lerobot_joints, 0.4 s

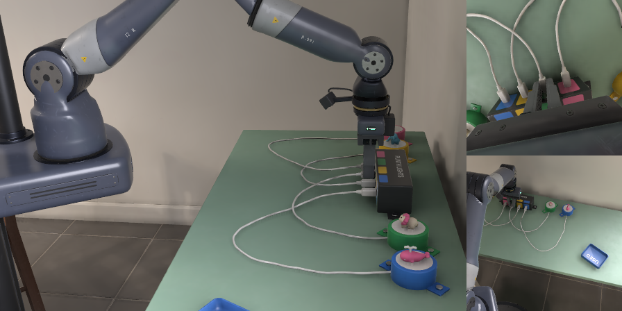R joints 30 65 49 0 65 2, 593 -301 38, 0 0 -100, 53 85 0, 12. Torso joints 496. Base. Camera 8 -1175 492, 31 88 -37, 93 -35 -6
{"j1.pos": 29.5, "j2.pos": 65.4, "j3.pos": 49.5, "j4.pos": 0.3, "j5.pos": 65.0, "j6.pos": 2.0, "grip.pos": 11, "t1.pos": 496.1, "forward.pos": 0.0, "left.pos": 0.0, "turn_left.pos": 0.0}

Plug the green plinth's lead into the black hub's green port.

{"j1.pos": 29.5, "j2.pos": 65.1, "j3.pos": 49.7, "j4.pos": 0.3, "j5.pos": 65.0, "j6.pos": 2.0, "grip.pos": 29, "t1.pos": 496.1, "forward.pos": -0.3, "left.pos": 0.2, "turn_left.pos": 0.0}
